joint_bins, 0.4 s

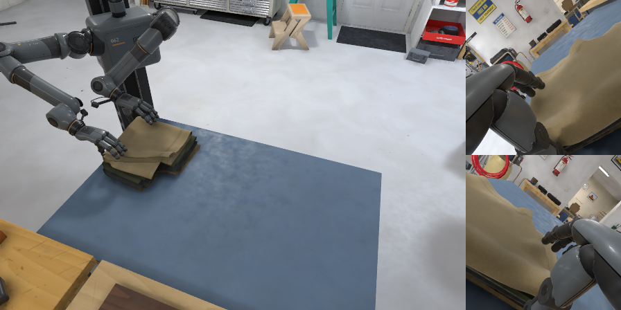R joints 37 100 -56 122 93 -5 -3, 578 -291 873, 34 24 -91, 75 51 42, 96, tips 17 -13 122, 29 106 123, 6 107 125, -18 107 121. L joints 115 3 -104 101 73 -105 152, 471 -125 874, 34 24 -91, -76 -50 -42, 96, tips 19 8 123, 29 -106 123, 6 -107 125, -18 -107 121. Torso joints 547. Base. Camera 1557 -397 1701, -59 40 -70, 56 83 0

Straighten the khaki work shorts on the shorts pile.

114 140 148 132 182 123 83 255 128 128 128 128 128 128 128 128 128 128 128 128 134 122 134 127 137 125 130 255 126 132 127 128 128 128 128 128 128 128 128 128 128 128 128 128
